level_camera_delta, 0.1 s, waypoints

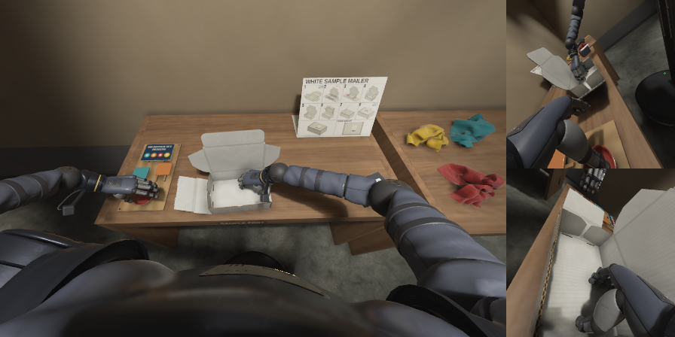R -10 704 337, 0 100 0, -93 0 38, 66, tips 15 8 124, 21 89 126, 4 90 125, -12 92 121, -27 93 108. L -441 631 267, 17 98 3, -97 17 -17, 96, tips 15 10 124, 21 -102 125, 4 -104 125, -13 -105 122, -28 -100 104. Base. Head 8 57. Camera 721, 0 84 54, 100 0 0

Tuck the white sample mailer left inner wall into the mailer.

R508518496498500498505t500495500i501501500m500500501r500500500l500499500 L506503504500500500477t500486500i500514500m500513500r500511500l500511505 B500500500 E503498
